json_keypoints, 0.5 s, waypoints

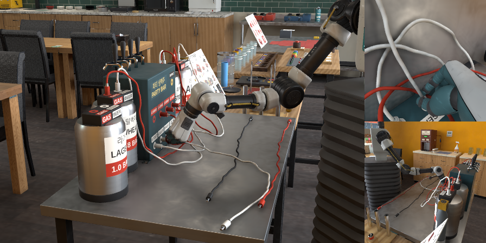R 567 -445 48, 19 -79 -58, 52 58 -63, 0, tips 16 37 125, 16 53 126, 7 44 64, -10 41 57, -22 41 52. Base. Camera 1260 1036 630, -42 -85 -30, -89 45 0
{"arm": {"points": [544.4, -349.5, 117.1, 561.5, -450.6, 54.1, 572.0, -439.0, 41.5], "thumb": [15.5, 36.6, 125.1], "index": [16.2, 53.4, 126.2], "middle": [6.5, 43.7, 63.7], "ring": [-9.7, 40.8, 57.3], "little": [-21.6, 40.8, 52.0]}, "base": [0.0, 0.0, 0.000]}

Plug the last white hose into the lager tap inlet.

{"arm": {"points": [553.7, -360.0, 122.5, 572.1, -461.7, 60.7, 582.7, -450.2, 48.2], "thumb": [16.9, 57.5, 118.0], "index": [20.2, 33.6, 118.3], "middle": [6.5, 44.7, 62.6], "ring": [-10.6, 42.5, 55.7], "little": [-21.3, 40.9, 51.6]}}
